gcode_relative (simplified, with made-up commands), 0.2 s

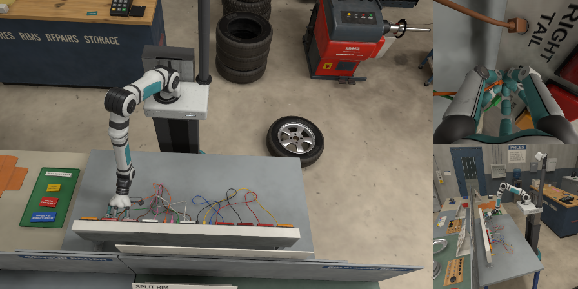R 681 -186 997, 84 -12 -53, 34 -64 69, 4, tips 0 -16 145, 7 -7 139, 4 3 138, -5 8 140, -15 2 143. Base. Camera 1100 261 2393, -55 1 -84, -4 100 4

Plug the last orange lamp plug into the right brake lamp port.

G91 G1 X5.3 Y0.0 Z-0.3 A-0.2 B-0.7 C0.3 S6.6
